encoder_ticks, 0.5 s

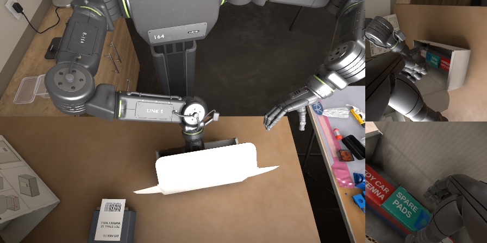R joints 89 18 -114 104 43 -71 103, 505 2 919, 0 0 -100, 100 0 0, 64, tips 12 1 105, 18 77 105, 3 78 105, -11 78 102, -23 79 90. L joints 83 74 -82 112 112 -57 -93, 489 245 1063, 57 -7 -82, 35 92 16, 75, tips 12 4 104, 18 -83 106, 3 -83 106, -11 -83 103, -23 -83 88. Torso joints 772. Base. Camera 676 -62 1560, -45 5 -89, 17 98 -3
3062,2248,752,3237,2538,1242,3225,64,12,1,105,18,77,105,3,78,105,-11,78,102,-23,79,90,2992,2892,1116,3326,3321,1404,985,75,12,4,104,18,-83,106,3,-83,106,-11,-83,103,-23,-83,88,772,0,0,2048

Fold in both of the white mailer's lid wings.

3185,2430,704,3454,2537,1346,3037,68,12,-1,105,18,80,105,3,80,105,-11,81,102,-23,80,89,2986,2784,1109,3165,3407,1345,624,75,12,4,104,18,-83,106,3,-83,106,-11,-83,103,-23,-83,89,767,0,0,2048
